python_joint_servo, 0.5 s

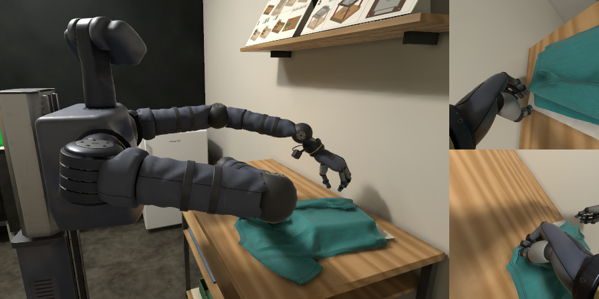R joints 81 14 -99 110 42 -66 69, 447 99 834, 2 0 -100, 79 62 2, 0, tips 14 42 125, 21 51 126, 2 50 125, -13 47 122, -27 49 109. L joints 94 15 -109 48 104 -36 -22, 775 98 908, 25 15 -96, -66 74 -6, 24, tips 15 -28 124, 21 -67 125, 4 -66 125, -13 -67 122, -28 -68 109. Torso joints 627. Base. Camera 204 -758 1300, 19 95 -26, 98 -20 -1
right.servo_j([1.412, 0.241, -1.733, 1.913, 0.732, -1.147, 1.212])
right.gripper.move(0.000)
right.move_thumb(0.014, 0.042, 0.125)
right.move_index(0.021, 0.051, 0.126)
right.move_middle(0.002, 0.050, 0.125)
right.move_ring(-0.013, 0.047, 0.122)
right.move_little(-0.027, 0.049, 0.109)
left.servo_j([1.641, 0.269, -1.902, 0.832, 1.807, -0.633, -0.389])
left.gripper.move(0.024)
left.move_thumb(0.015, -0.028, 0.124)
left.move_index(0.021, -0.067, 0.125)
left.move_middle(0.004, -0.066, 0.125)
left.move_ring(-0.013, -0.067, 0.122)
left.move_little(-0.028, -0.068, 0.109)
torso.move(0.627)
base.move(0.000, 0.000, 0.000)

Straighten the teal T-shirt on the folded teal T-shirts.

right.servo_j([1.396, 0.243, -1.731, 1.970, 0.695, -1.215, 1.286])
right.move_thumb(0.021, 0.084, 0.101)
right.move_index(0.019, 0.026, 0.113)
right.move_middle(0.005, 0.039, 0.119)
base.move(0.000, 0.000, 0.001)
